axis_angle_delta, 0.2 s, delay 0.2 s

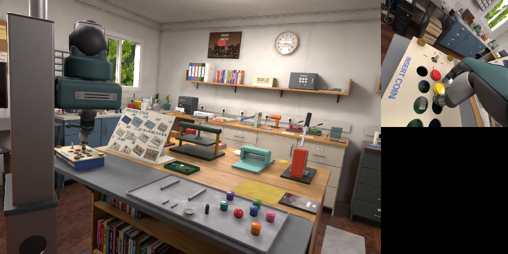R 163 502 75, 0 0 -100, 23 97 0, 22, tips 15 21 124, 14 72 125, 7 44 66. Base. Camera -138 -836 452, 58 80 -16, 82 -57 9

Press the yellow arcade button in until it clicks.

position: 0.0 0.0 0.3; gripper: 2.0; thumb: 0.0 0.3 0.0; index: 0.1 -0.3 0.0; middle: 0.0 -0.1 0.9
